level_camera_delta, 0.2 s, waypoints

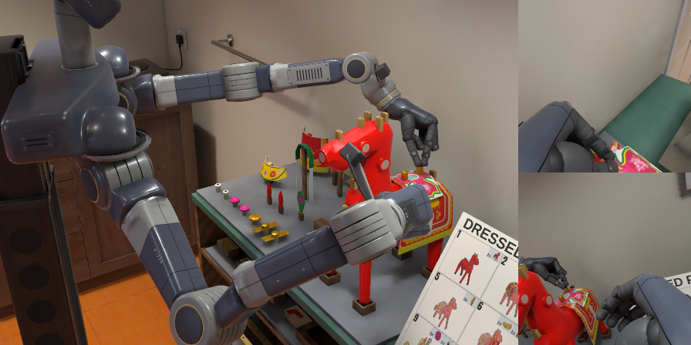R 190 493 883, -15 51 85, 96 -13 25, 29, tips 15 25 124, 21 69 125, 4 69 125, -12 70 122, -28 72 109. L 317 551 1170, 0 84 -55, -100 0 0, 0, tips 15 -40 125, 16 -53 126, 6 -44 74, -10 -41 66, -21 -39 60. Base. Camera 832, -2 44 90, 100 4 0

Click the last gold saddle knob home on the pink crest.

R500500500500500500499t500500500i500501500m500500500r500500500l500500500 L500505501t501489496i502512496m500500497r500500497l500500498 B500500500
